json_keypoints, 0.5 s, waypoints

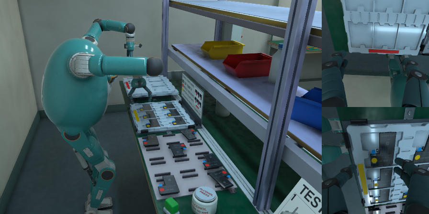R 326 -49 68, 10 -5 -99, 100 1 10, 87, tips 0 -53 145, 12 52 147, -12 51 146. L 315 318 211, 0 1 -100, 0 -100 -1, 126, tips 0 75 145, 12 -74 147, -12 -74 147. Base. Camera 91 -1572 709, 21 89 -40, 97 -22 1
{"right": {"points": [314.2, -42.8, 187.2, 272.6, -49.8, 62.7, 379.4, -48.6, 73.2], "thumb": [0.0, -53.0, 144.8], "index": [11.5, 52.0, 147.1], "middle": [-11.5, 51.0, 146.4]}, "left": {"points": [314.9, 316.6, 330.9, 314.6, 245.0, 210.0, 315.2, 391.1, 211.8], "thumb": [0.0, 75.5, 145.1], "index": [11.5, -73.7, 146.6], "middle": [-11.5, -73.7, 146.6]}, "base": [0.0, 0.0, 0.000]}

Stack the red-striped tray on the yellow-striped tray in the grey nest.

{"right": {"points": [314.2, -43.2, 187.1, 272.8, -50.2, 62.6, 379.4, -48.9, 73.2], "thumb": [0.0, -52.6, 144.9], "index": [11.5, 51.6, 147.1], "middle": [-11.5, 51.4, 146.4]}, "left": {"points": [315.0, 316.2, 330.9, 314.7, 244.6, 210.0, 315.3, 390.7, 211.8], "thumb": [0.0, 75.4, 145.6], "index": [11.5, -73.4, 146.6], "middle": [-11.5, -73.0, 146.6]}, "base": [-7.8, 62.9, -0.004]}
